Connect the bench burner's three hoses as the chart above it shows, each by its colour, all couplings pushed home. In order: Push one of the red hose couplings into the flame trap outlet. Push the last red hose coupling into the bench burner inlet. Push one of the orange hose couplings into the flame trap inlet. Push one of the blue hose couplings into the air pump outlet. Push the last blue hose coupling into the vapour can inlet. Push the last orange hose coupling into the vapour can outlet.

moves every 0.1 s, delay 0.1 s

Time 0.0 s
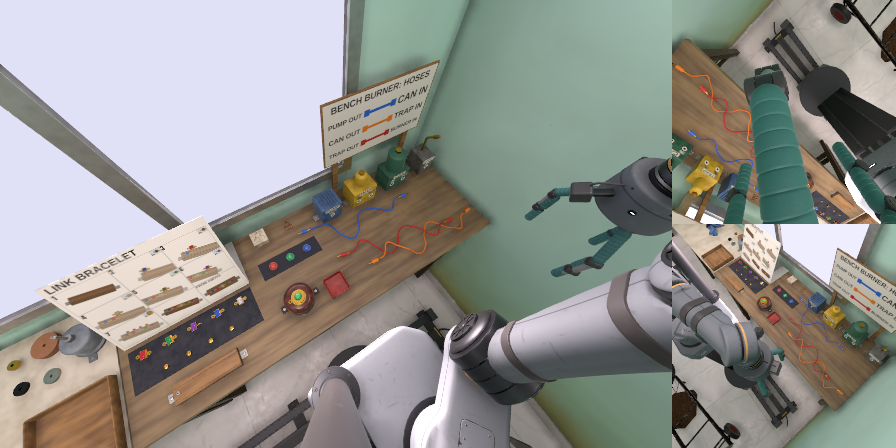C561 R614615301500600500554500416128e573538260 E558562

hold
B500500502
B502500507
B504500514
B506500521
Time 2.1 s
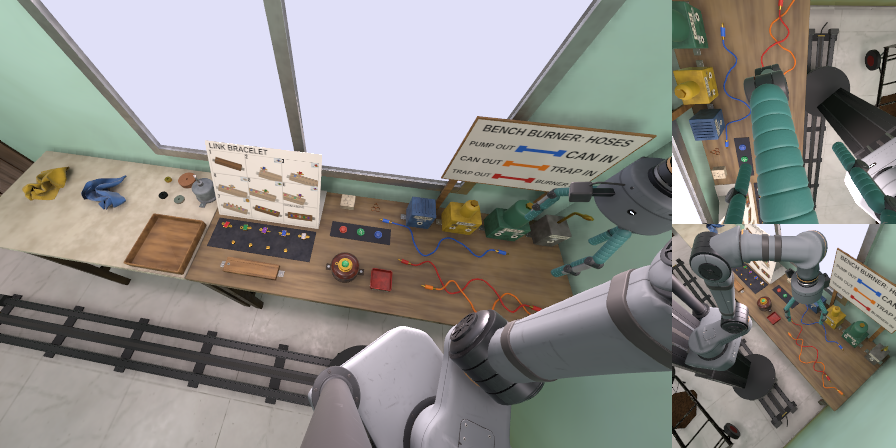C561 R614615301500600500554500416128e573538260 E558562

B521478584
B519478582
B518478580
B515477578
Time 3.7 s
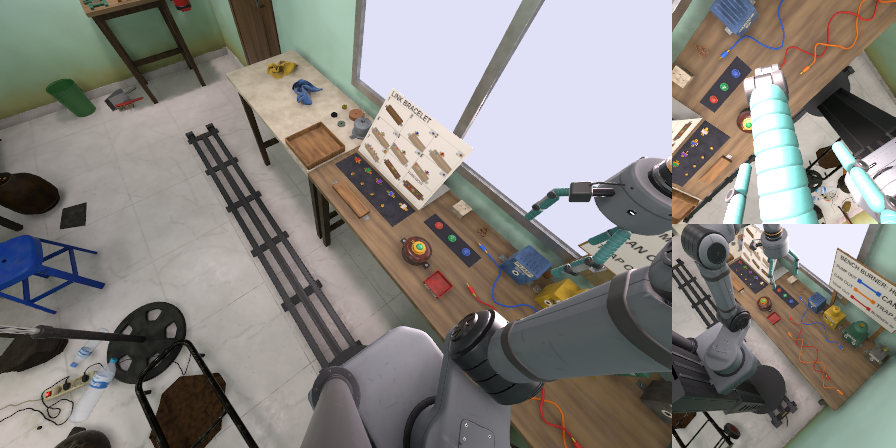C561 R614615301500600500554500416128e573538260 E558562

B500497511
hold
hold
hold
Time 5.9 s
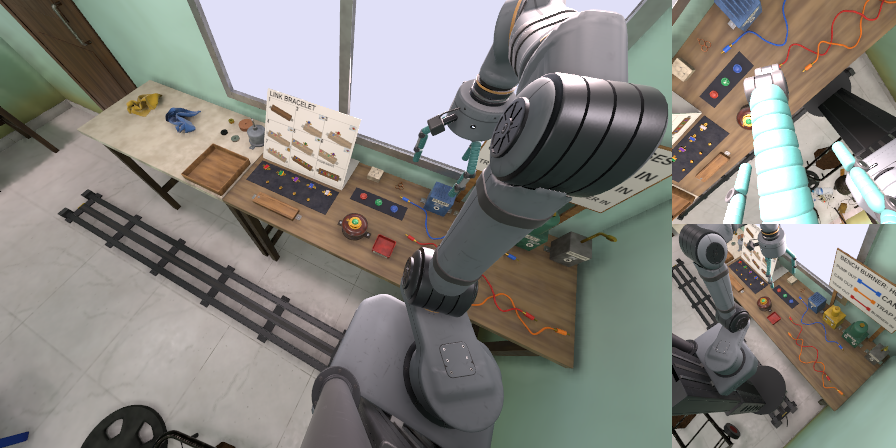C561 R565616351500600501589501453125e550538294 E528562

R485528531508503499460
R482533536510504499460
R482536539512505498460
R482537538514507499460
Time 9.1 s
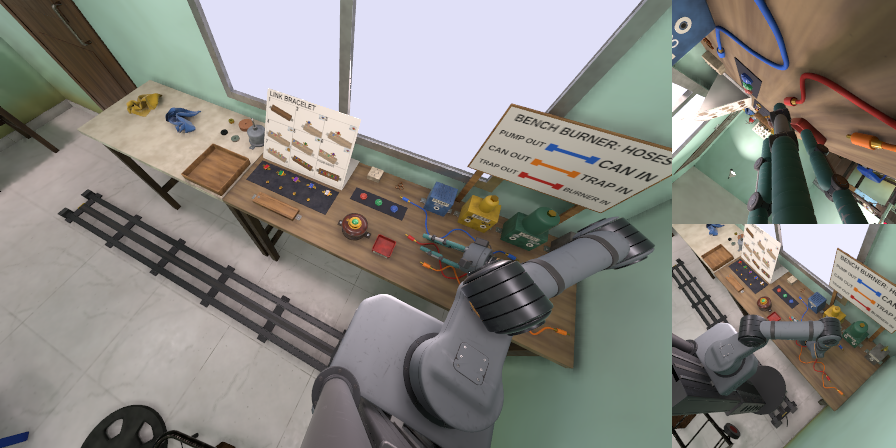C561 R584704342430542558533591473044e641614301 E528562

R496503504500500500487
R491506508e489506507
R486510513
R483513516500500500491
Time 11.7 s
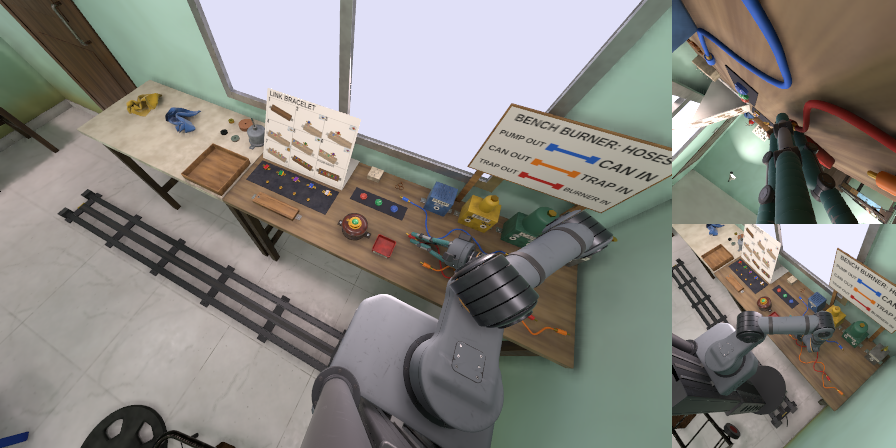C562 R577709350432543560532591472018e634619308 E528562

R519479501500513500500
R523481501500516501500
R525485502501517501500
R527488502501518500500
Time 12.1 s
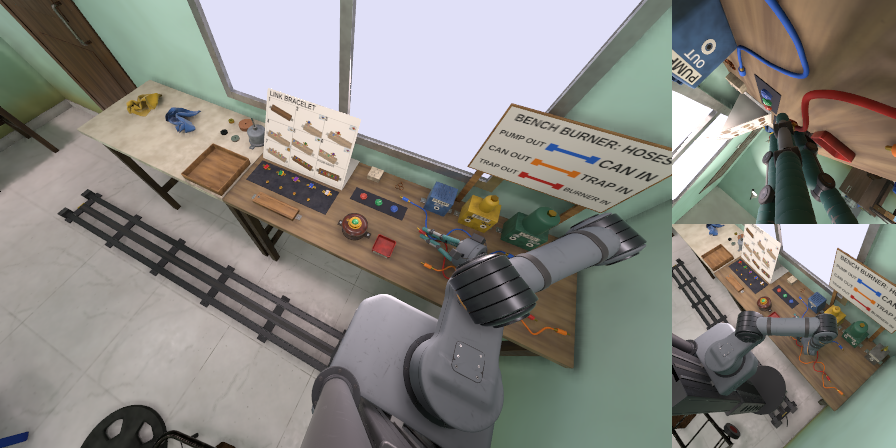C561 R587701351447543573525590465018e637612300 E528562

R527491501500518500500
R528494500500518500500
R527496500500518500500
R527498499500518500500
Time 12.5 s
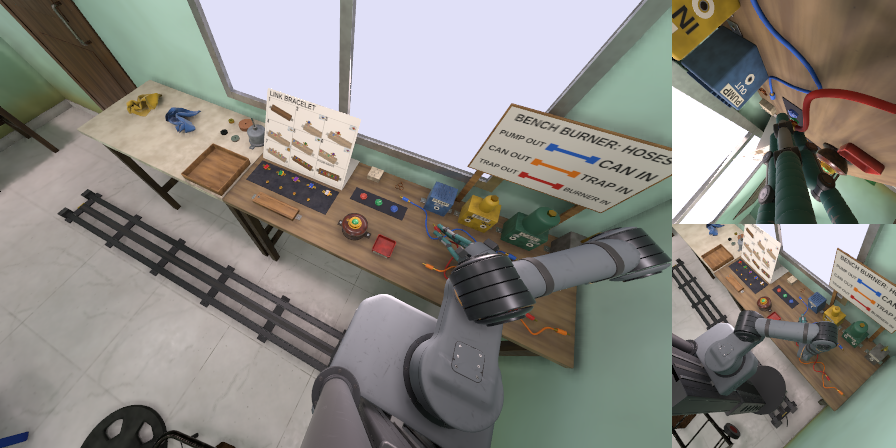C561 R599698351469543585515590460018e639610292 E528562

R527499499500518500500
R528500499500518500500
R528502498500519500500
R529503497500519500500
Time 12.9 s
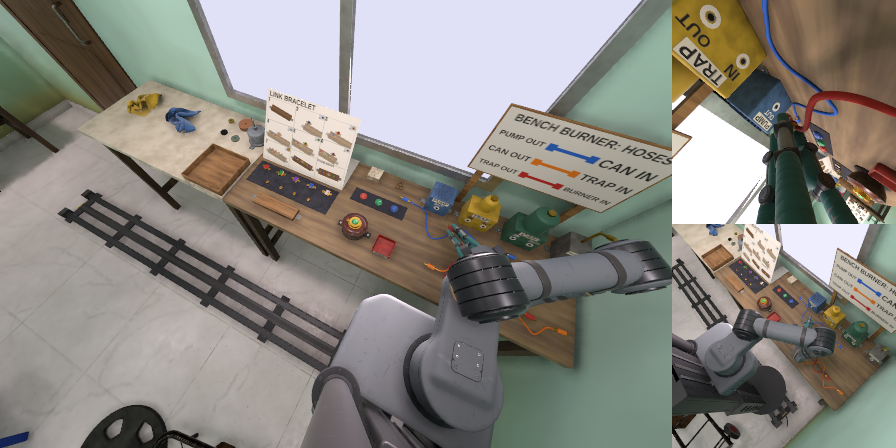C561 R611698350493543590503590457018e638611286 E528562

R528504497500519500500
R528506497500519500500
R528507497500518500500
R527508496500518499500
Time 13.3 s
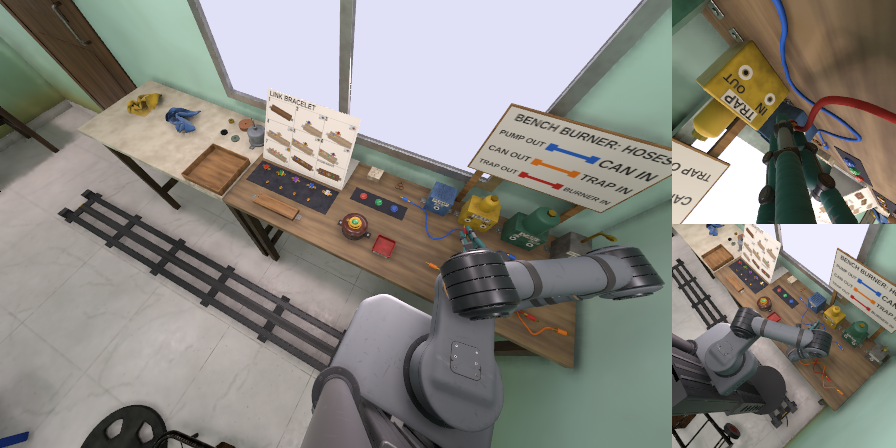C561 R624700349518543588490590458018e635615286 E528562

R527508495500518499500
R525508495500517499500
R518507496500513500500
R511504498500508500500
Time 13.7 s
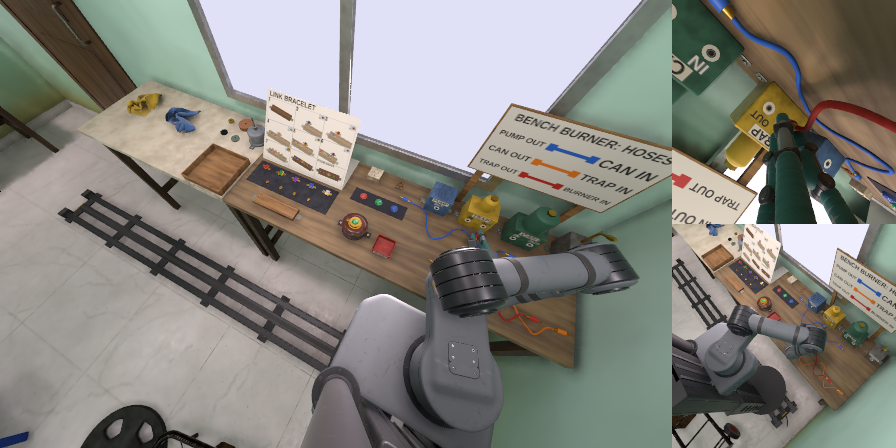C562 R634704347538543582481590461017e630618289 E528562

R505501499500504500500
R502500500
hold
hold
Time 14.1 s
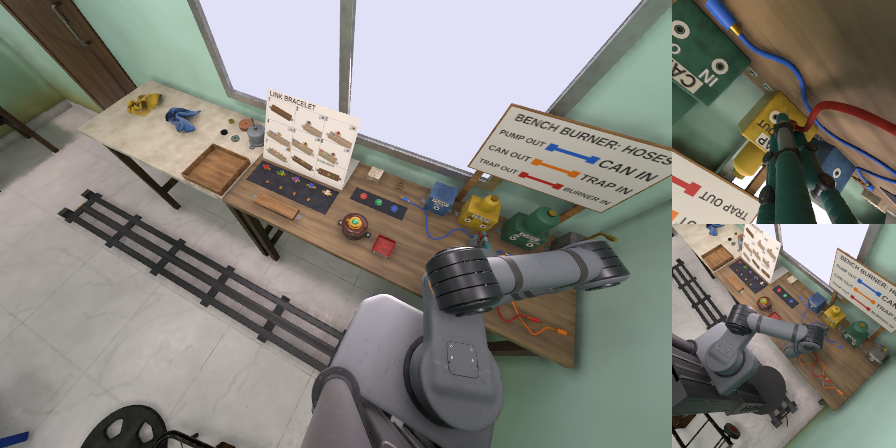C561 R635704347541543580480590462017e628618291 E528562

hold
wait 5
R502501502
R504501505
R506501508499500500500
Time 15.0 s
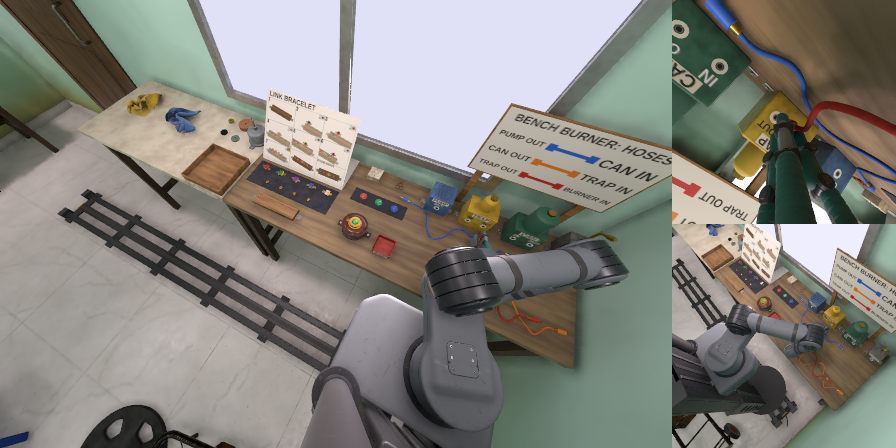C561 R636704348541543580480590462017e628618292 E528562

R507501510
R505500509
R504500507
R503500506
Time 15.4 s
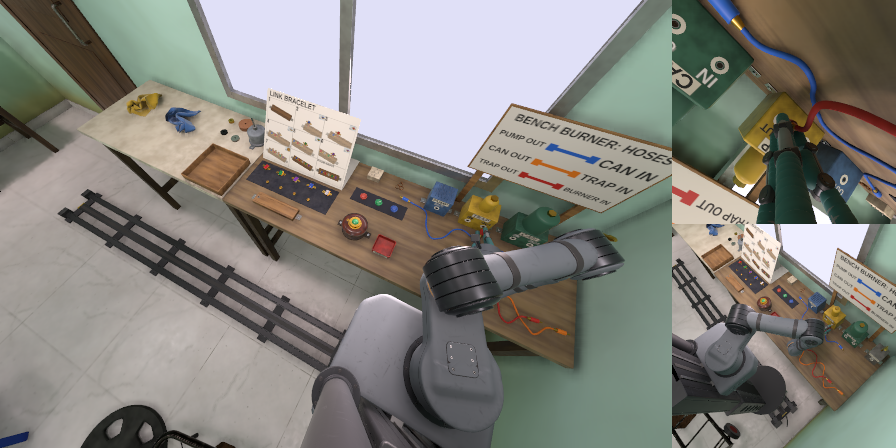C561 R638704352541544580480590461017e627616297 E528562

R503500506500501500500
R503500505
R503500505
hold
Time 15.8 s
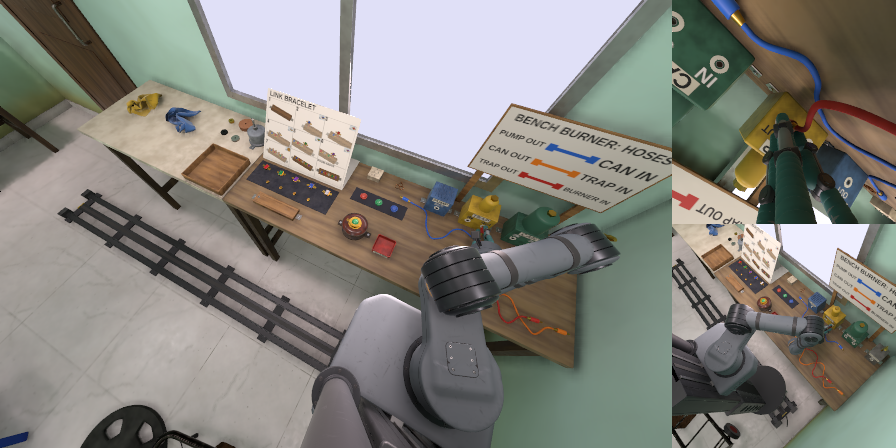C561 R639704353542544579479590461018e626616299 E528562

hold
hold
hold
hold
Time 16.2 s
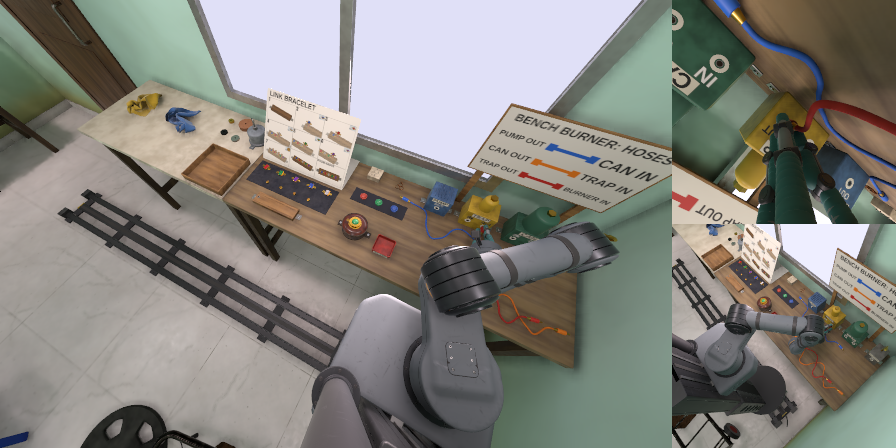C561 R639704354542544580479590461018e625616299 E528562

R503500505
R505499508
R506499511
R507499513
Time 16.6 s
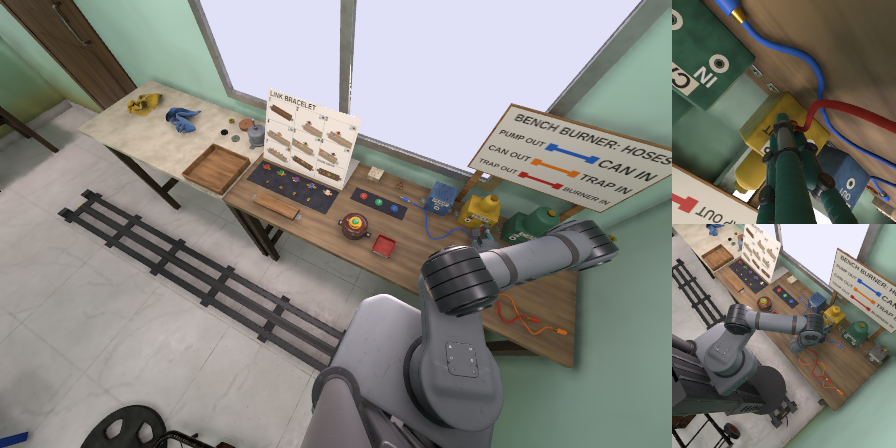C561 R640704355541545579478589460018e625614302 E528562

R507499512
hold
R504499506
R502499503
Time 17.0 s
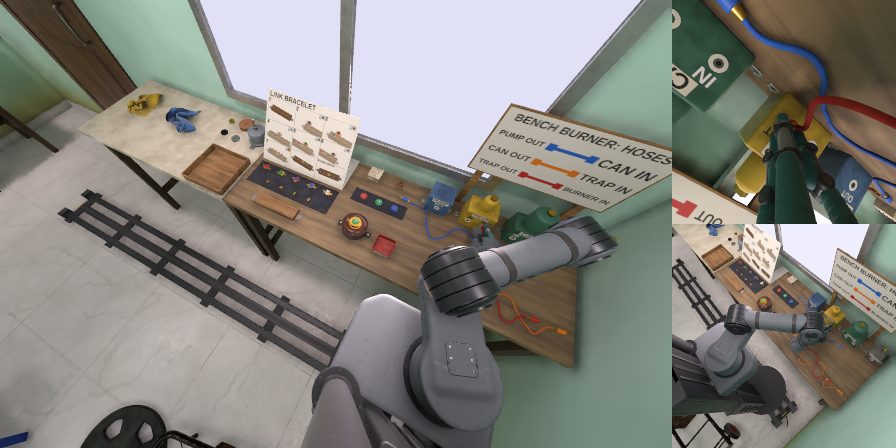C561 R640704356541546579478589460018e625614302 E528562

R500499500
R499499498
R499499497
hold
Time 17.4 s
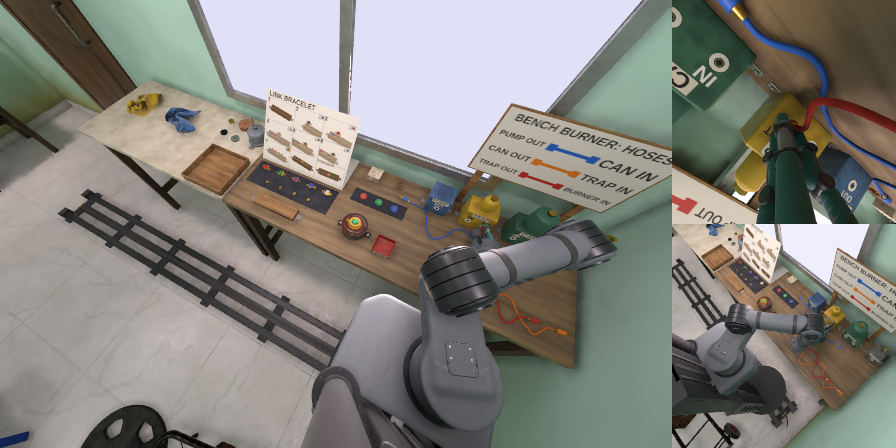C562 R640704355542544580480590461018e625615300 E528562

hold
hold
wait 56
R500499499500500500510
R500499500500500500509
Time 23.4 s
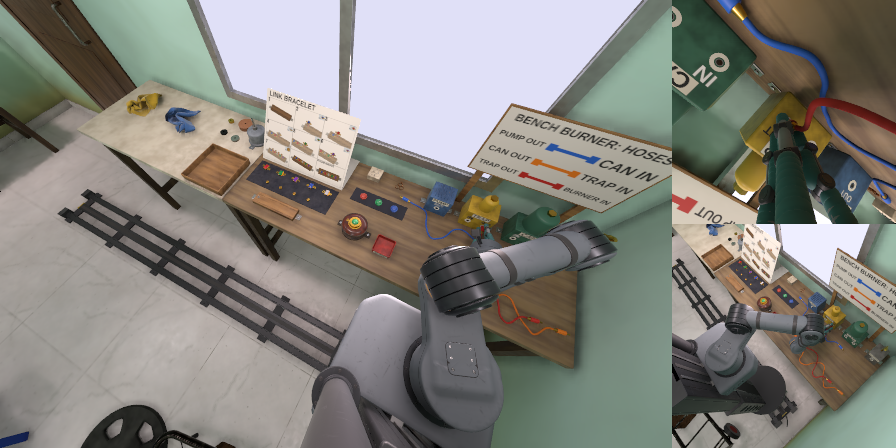C562 R640704355542544580480590461019e625616300 E528562

hold
hold
hold
hold
R499498498
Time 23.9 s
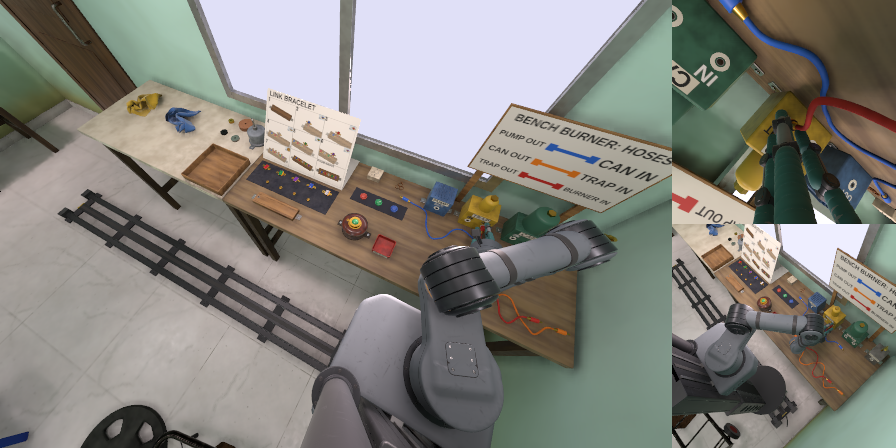C561 R640704355542544580480590461027e625615300 E528562

R498494495500500500518
R497490489500502500500
R498488483500504500500
R501490478500508500500
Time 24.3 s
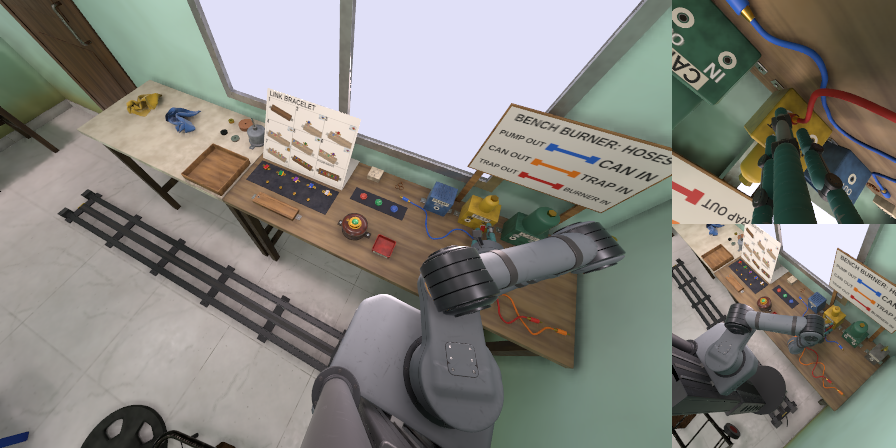C561 R639700350544544578479590462040e626612297 E528562

R505493475500513500500
R507495474500516500500
R508496473500517499500
R508497471500517499500
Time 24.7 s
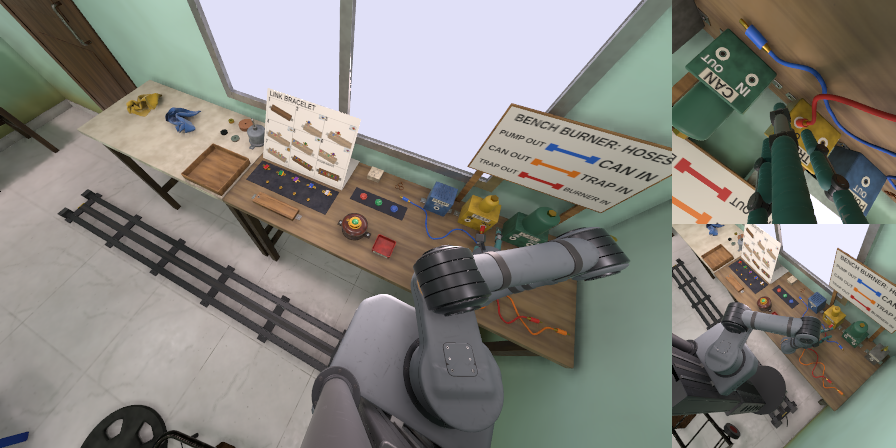C561 R642698339560544567471590467045e621611294 E528562

R508498470501518499500
R509498469501519499500
R508499469500519500500
R507499469500519500500
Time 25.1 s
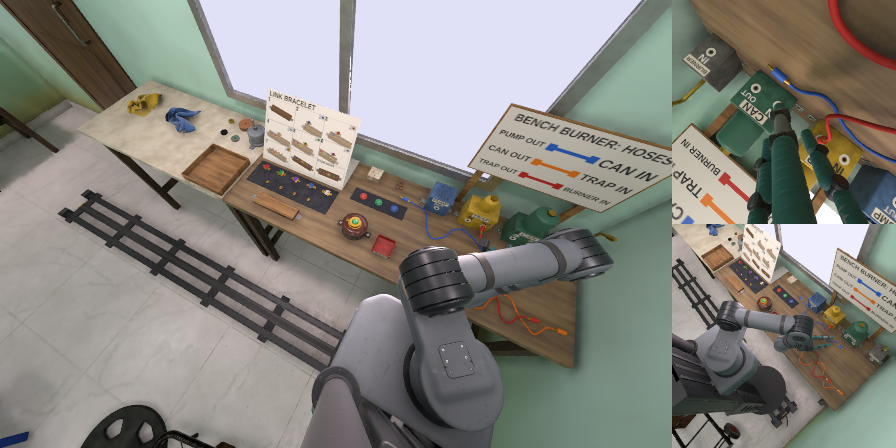C561 R645697325576543549464590476045e614611294 E528562

R507500469500519499500
R508500468500519499500
R507501468500519500500
R507502467499519500500
